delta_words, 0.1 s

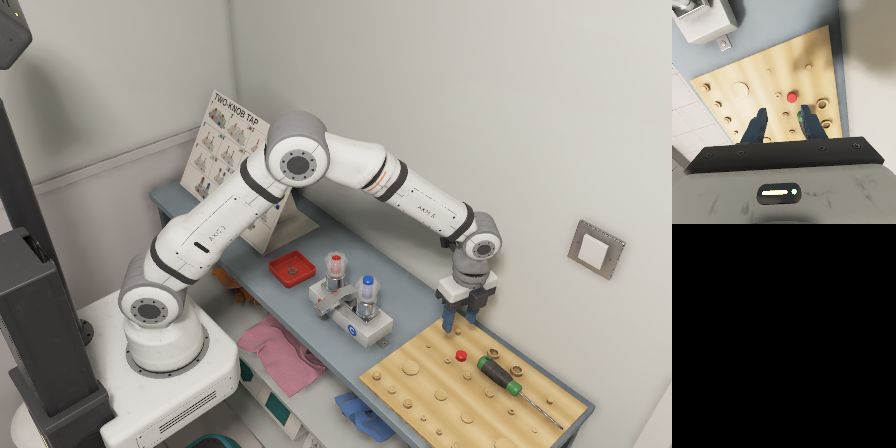R 270 903 836, -1 100 0, 89 1 46, 48. Base. Camera 1873, 1 62 79, 100 -2 0

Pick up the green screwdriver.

R right 41 down 23 near 27 ccw 8 B500500500
